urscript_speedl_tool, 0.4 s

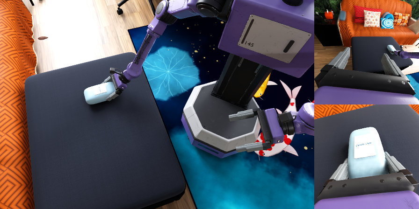R -262 1143 711, -77 58 -28, -34 0 94, 94. L 259 683 278, -92 40 -5, -4 3 100, 94. Camera 1592, 2 88 48, 100 -2 0

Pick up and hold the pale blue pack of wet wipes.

speedl(in_tool([0.003, 0.000, 0.010, 0.00, 0.00, 0.00]), a=5) # right
rq_move(0) # right
speedl(in_tool([0.000, 0.000, 0.000, 0.00, 0.00, 0.00]), a=5) # left
rq_move(0) # left
